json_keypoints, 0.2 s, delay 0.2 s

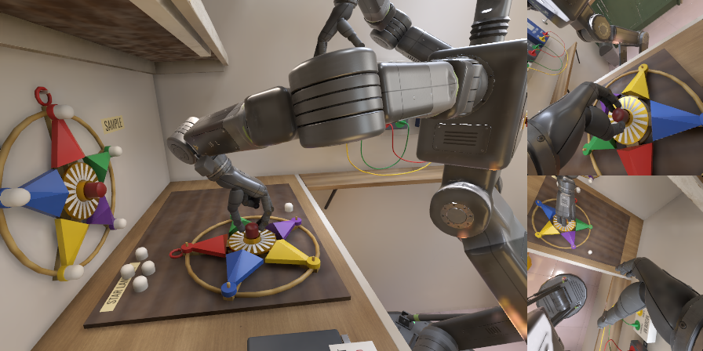R 271 155 1271, -33 -24 -91, 78 48 -40, 96, tips 15 -12 123, 21 106 124, 4 106 125, -13 107 122, -28 104 102. L 275 501 930, 0 0 -100, 49 87 0, 26, tips 15 -25 124, 24 -67 125, 6 -66 125, -10 -42 56, -22 -41 51. Base. Camera -116 823 1211, 69 -65 -31, -69 -72 -4
{"right": {"points": [309.9, 184.0, 1380.8, 225.5, 127.3, 1294.6, 315.7, 183.2, 1247.7], "thumb": [15.0, -12.0, 123.1], "index": [21.1, 105.6, 124.2], "middle": [4.0, 106.3, 125.3], "ring": [-12.5, 106.7, 121.6], "little": [-28.1, 104.4, 102.2]}, "left": {"points": [275.2, 500.6, 1049.6, 286.0, 520.7, 929.6, 263.5, 480.6, 929.7], "thumb": [15.5, -25.3, 124.1], "index": [24.4, -66.7, 125.2], "middle": [6.2, -65.9, 124.9], "ring": [-9.6, -41.8, 56.3], "little": [-21.9, -41.3, 51.1]}, "base": [0.0, 0.0, 0.000]}

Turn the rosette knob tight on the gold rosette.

{"right": {"points": [309.9, 183.3, 1380.8, 225.5, 126.7, 1294.5, 315.7, 182.6, 1247.7]}, "left": {"points": [274.7, 500.8, 1049.6, 270.5, 530.2, 929.7, 279.0, 472.5, 929.5], "thumb": [15.4, -19.5, 124.1], "index": [24.0, -72.4, 125.2], "middle": [6.2, -72.2, 124.9], "ring": [-9.6, -40.3, 60.9], "little": [-20.9, -39.6, 55.2]}, "base": [0.1, 0.1, 0.000]}
